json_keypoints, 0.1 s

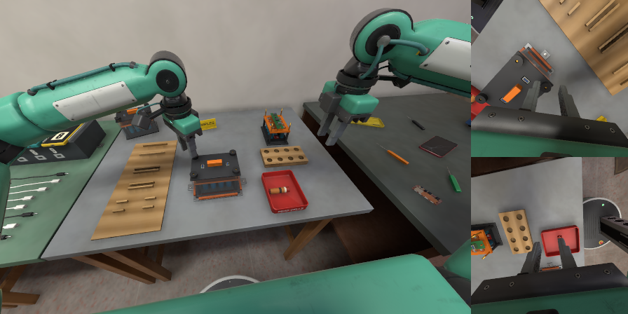R 429 -299 204, 0 0 -100, -100 0 0, 31. L 499 75 142, 1 1 -100, 80 60 1, 34. Base. Head -8 45. Camera 136 -14 456, 70 -10 -71, -14 -99 0
{"right": {"points": [429.9, -298.4, 323.8, 454.9, -298.4, 203.7, 403.8, -298.6, 203.9]}, "left": {"points": [497.8, 73.5, 261.6, 520.3, 90.7, 142.0, 477.3, 58.5, 141.3]}, "base": [0.0, 0.0, 0.000], "head": [-0.144, 0.779]}

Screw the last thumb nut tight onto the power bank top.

{"right": {"points": [429.5, -297.6, 324.4, 454.5, -297.8, 204.3, 403.4, -298.1, 204.5]}, "left": {"points": [487.7, 112.6, 283.4, 502.0, 136.4, 163.6, 474.1, 90.5, 163.2]}, "head": [-0.142, 0.779]}
